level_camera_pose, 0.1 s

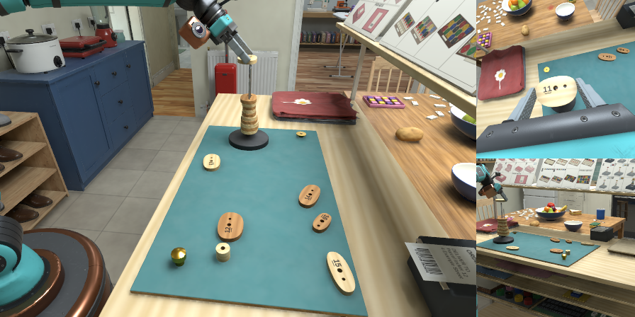R 26 171 855, 67 73 -8, -11 0 -99, 77. Camera 461, 0 52 86, 100 0 0
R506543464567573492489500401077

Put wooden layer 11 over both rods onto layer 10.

R507544466568573492489500401067
